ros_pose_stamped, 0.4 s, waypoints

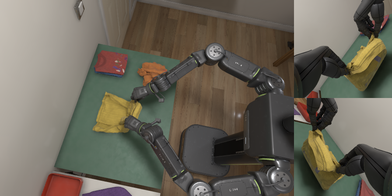R 701 -71 199, 22 9 -97, 89 39 24, 1, tips 13 30 106, 19 44 106, 3 45 106, -11 39 102, -23 40 92. L 702 59 209, 22 -10 -97, -89 39 -24, 0, tips 11 -33 105, 14 -45 106, 3 -43 105, -10 -38 103, -23 -40 92. Base. Camera 637 272 1155, 1 -36 -93, -98 -19 7
right_pose: {position: {x: 0.7011, y: -0.0714, z: 0.1988}, orientation: {x: 0.541, y: 0.832, z: 0.100, w: 0.066}}
right_gripper: {position: 0.0012}
right_thumb: {thumb_x: 0.0129, thumb_y: 0.0305, thumb_z: 0.1059}
right_index: {index_x: 0.0186, index_y: 0.0436, index_z: 0.1059}
right_middle: {middle_x: 0.0034, middle_y: 0.0449, middle_z: 0.1062}
right_ring: {ring_x: -0.0109, ring_y: 0.0387, ring_z: 0.1023}
right_little: {little_x: -0.0234, little_y: 0.0403, little_z: 0.0920}
left_pose: {position: {x: 0.7024, y: 0.0591, z: 0.2088}, orientation: {x: -0.542, y: 0.832, z: -0.101, w: 0.067}}
left_gripper: {position: 0.0000}
left_thumb: {thumb_x: 0.0112, thumb_y: -0.0329, thumb_z: 0.1051}
left_index: {index_x: 0.0139, index_y: -0.0448, index_z: 0.1060}
left_middle: {middle_x: 0.0034, middle_y: -0.0426, middle_z: 0.1052}
left_ring: {ring_x: -0.0104, ring_y: -0.0384, ring_z: 0.1026}
left_little: {little_x: -0.0233, little_y: -0.0397, little_z: 0.0918}
base: {forward: 0.0000, left: 0.0000, turn_left: 0.000}

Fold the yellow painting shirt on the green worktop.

right_pose: {position: {x: 0.6942, y: -0.0716, z: 0.1919}, orientation: {x: 0.541, y: 0.832, z: 0.100, w: 0.066}}
right_gripper: {position: 0.0000}
right_thumb: {thumb_x: 0.0158, thumb_y: 0.0591, thumb_z: 0.0931}
right_index: {index_x: 0.0159, index_y: 0.0274, index_z: 0.0992}
right_middle: {middle_x: 0.0040, middle_y: 0.0358, middle_z: 0.1015}
right_ring: {ring_x: -0.0109, ring_y: 0.0386, ring_z: 0.1023}
right_little: {little_x: -0.0234, little_y: 0.0405, little_z: 0.0919}
left_pose: {position: {x: 0.6947, y: 0.0592, z: 0.2015}, orientation: {x: -0.542, y: 0.832, z: -0.101, w: 0.067}}
left_thumb: {thumb_x: 0.0153, thumb_y: -0.0579, thumb_z: 0.0937}
left_index: {index_x: 0.0166, index_y: -0.0287, index_z: 0.1001}
left_middle: {middle_x: 0.0038, middle_y: -0.0373, middle_z: 0.1026}
left_ring: {ring_x: -0.0103, ring_y: -0.0392, ring_z: 0.1026}
left_little: {little_x: -0.0233, little_y: -0.0404, little_z: 0.0918}
base: {forward: -0.0002, left: 0.0000, turn_left: 0.000}
